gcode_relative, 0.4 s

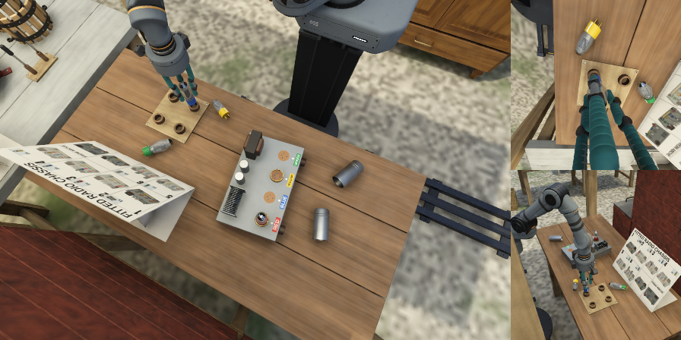R 421 -335 110, 0 -1 -100, 59 81 -1, 39. Base. Camera 743 122 820, -24 -17 -95, -46 89 -4

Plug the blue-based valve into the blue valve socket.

G91 G1 X17.5 Y36.0 Z53.3 A-4.3 B-1.9 C21.5 S28.8
